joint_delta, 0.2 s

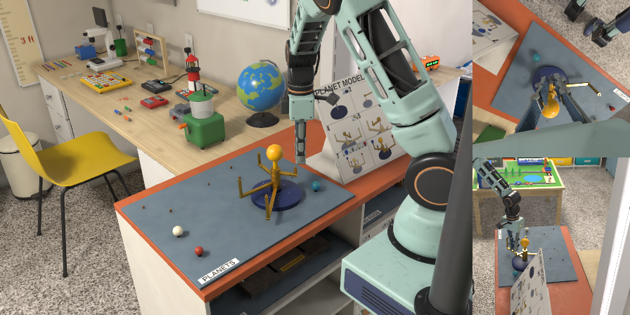R joints -24 29 -45 112 27 50 95, 463 -91 156, 0 0 -100, -77 64 0, 15. Torso joints 321. Camera -286 645 747, 71 -50 -49, -60 -79 -7

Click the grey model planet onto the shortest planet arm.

R498511507492507498506492
